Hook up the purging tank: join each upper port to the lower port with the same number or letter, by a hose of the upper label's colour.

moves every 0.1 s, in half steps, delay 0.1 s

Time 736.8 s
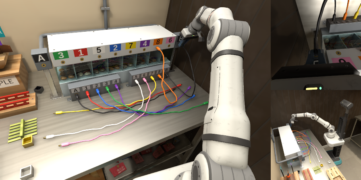C541 R578600482481589542409501458013e572540366

R494504514
R491504522
R489506528
R487508532
R487508532
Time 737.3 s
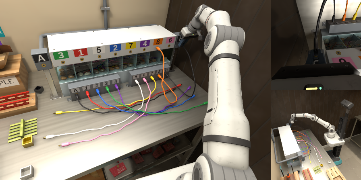C541 R578600482482591538410500457013e572546370

R485508534
hold
R487508530
R494504514
R502502498
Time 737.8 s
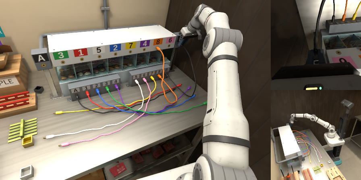C541 R578600483482591537409500457013e571548371

R504500494
hold
hold
hold
hold
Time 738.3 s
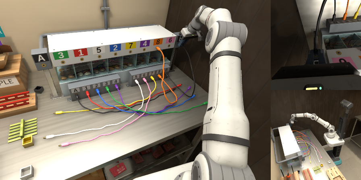C541 R578600483482590540409501458013e571542367

hold
R502500498
R500502504498502500500
R496504512
R493504522
R489506526
